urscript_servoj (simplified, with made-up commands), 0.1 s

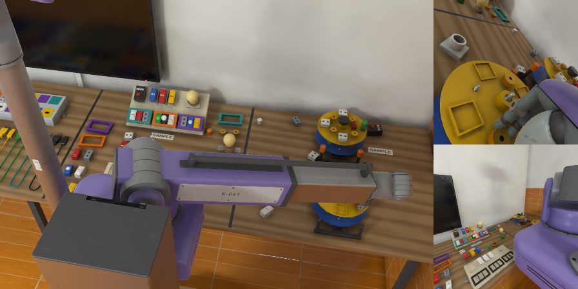R joints 71 77 209 36 -86 -107, 358 -562 100, -1 0 -100, 85 52 -1, 16, tips 14 30 122, 24 62 123, 6 62 123, -8 30 72, -16 30 63. Torso joints 702. Base. Camera -623 -305 1312, 68 13 -72, 19 -98 0
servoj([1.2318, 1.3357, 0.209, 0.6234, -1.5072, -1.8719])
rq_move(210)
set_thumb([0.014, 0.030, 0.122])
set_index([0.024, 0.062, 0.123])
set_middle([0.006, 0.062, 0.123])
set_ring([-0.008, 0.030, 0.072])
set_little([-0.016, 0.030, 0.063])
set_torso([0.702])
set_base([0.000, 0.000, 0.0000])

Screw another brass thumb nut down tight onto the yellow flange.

servoj([1.2414, 1.3107, 0.147, 0.6688, -1.1527, -1.4401])
rq_move(251)
set_thumb([0.017, 0.044, 0.117])
set_index([0.023, 0.055, 0.121])
set_middle([0.006, 0.055, 0.120])
set_ring([-0.008, 0.029, 0.068])
set_little([-0.016, 0.030, 0.061])
set_base([0.000, 0.000, -0.0002])
